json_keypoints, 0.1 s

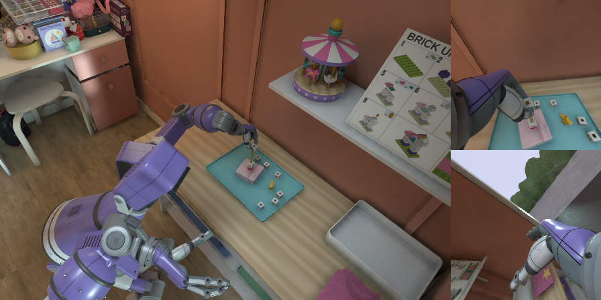R 444 -263 1229, 90 44 -6, 43 -90 -10, 96, tips 15 -12 123, 21 106 124, 4 106 125, -13 107 122. L 530 375 938, 37 -18 -91, -44 -90 0, 10, tips 15 -29 124, 15 -62 125, 7 -45 62, -10 -43 56. Base. Camera 467 -566 1922, -4 68 -74, 99 11 5
{"right": {"points": [336.7, -315.4, 1236.6, 419.5, -210.9, 1235.5, 469.3, -315.0, 1223.4], "thumb": [14.9, -12.0, 123.1], "index": [21.1, 105.6, 124.2], "middle": [3.9, 106.3, 125.3], "ring": [-12.6, 106.7, 121.6]}, "left": {"points": [485.5, 397.3, 1047.6, 523.6, 361.8, 938.5, 536.6, 388.4, 938.4], "thumb": [15.0, -28.7, 124.1], "index": [15.3, -61.8, 125.2], "middle": [6.9, -44.7, 62.4], "ring": [-10.0, -42.6, 55.8]}, "base": [0.0, 0.0, 0.000]}

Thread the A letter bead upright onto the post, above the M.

{"right": {"points": [336.7, -315.1, 1236.7, 419.6, -210.7, 1235.5, 469.3, -314.8, 1223.4]}, "left": {"points": [485.6, 397.9, 1012.8, 525.9, 366.6, 903.7, 534.7, 384.6, 903.6], "thumb": [16.9, -49.2, 117.2], "index": [18.3, -43.4, 117.8], "ring": [-10.0, -42.6, 55.7]}}
